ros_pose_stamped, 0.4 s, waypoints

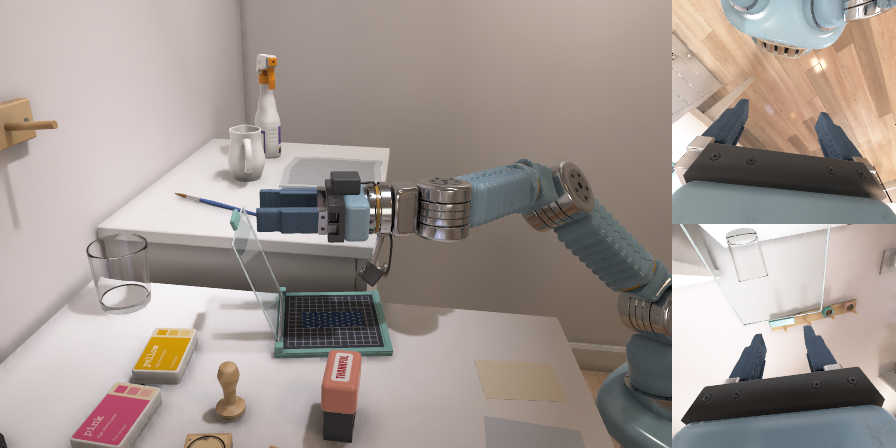R 775 -443 922, 83 -56 0, 56 83 0, 54. L 310 32 905, 0 0 -100, 0 100 0, 94. Camera 1093 100 1179, -57 -72 -40, -79 61 2
right_pose: {position: {x: 0.7745, y: -0.4429, z: 0.9222}, orientation: {x: 0.207, y: 0.676, z: -0.206, w: 0.677}}
right_gripper: {position: 0.0539}
left_pose: {position: {x: 0.3096, y: 0.0317, z: 0.9054}, orientation: {x: 0.000, y: -1.000, z: -0.001, w: 0.001}}
left_gripper: {position: 0.0940}

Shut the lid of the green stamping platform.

right_pose: {position: {x: 0.8022, y: -0.4622, z: 0.9224}, orientation: {x: 0.207, y: 0.676, z: -0.206, w: 0.676}}
left_pose: {position: {x: 0.3097, y: 0.0317, z: 0.9054}, orientation: {x: 0.000, y: -1.000, z: 0.000, w: 0.000}}
